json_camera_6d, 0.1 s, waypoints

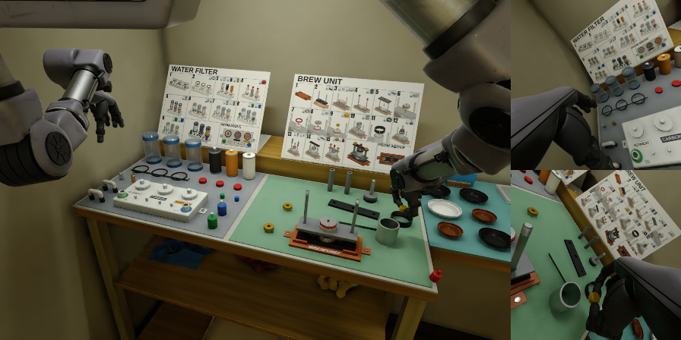R 374 101 815, 17 86 48, -3 -48 88, 6, tips 15 30 108, 22 59 109, 5 44 67, -12 42 59, -27 39 54. L -411 -111 917, -1 88 47, -3 47 -88, 96, tips 15 12 123, 26 -105 124, 5 -106 125, -16 -106 122, -40 -102 103. Base. Camera 569, 1 -88 -47
{"right": {"position": [0.374, 0.101, 0.815], "rotation": [-0.985, 0.164, 0.057, -0.030, -0.482, 0.876], "gripper": 0.006, "thumb": [0.015, 0.030, 0.108], "index": [0.022, 0.059, 0.109], "middle": [0.005, 0.044, 0.067], "ring": [-0.012, 0.042, 0.059], "little": [-0.027, 0.039, 0.054]}, "left": {"position": [-0.411, -0.111, 0.917], "rotation": [1.000, 0.018, -0.021, -0.027, 0.466, -0.884], "gripper": 0.096, "thumb": [0.015, 0.012, 0.123], "index": [0.026, -0.105, 0.124], "middle": [0.005, -0.106, 0.125], "ring": [-0.016, -0.106, 0.122], "little": [-0.040, -0.102, 0.103]}, "base": [0.000, 0.000, 0.000]}

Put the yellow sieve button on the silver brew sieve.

{"right": {"position": [0.320, 0.055, 0.790], "rotation": [-0.985, 0.161, 0.055, -0.030, -0.486, 0.873], "gripper": 0.000, "thumb": [0.016, 0.035, 0.107], "index": [0.022, 0.055, 0.107], "middle": [0.005, 0.044, 0.065], "ring": [-0.012, 0.042, 0.058], "little": [-0.027, 0.040, 0.053]}, "left": {"position": [-0.410, -0.111, 0.917], "rotation": [1.000, 0.019, -0.020, -0.026, 0.467, -0.884], "gripper": 0.096, "thumb": [0.015, 0.012, 0.123], "index": [0.026, -0.105, 0.124], "middle": [0.005, -0.106, 0.125], "ring": [-0.016, -0.106, 0.122], "little": [-0.040, -0.102, 0.103]}, "base": [0.000, 0.001, 0.000]}
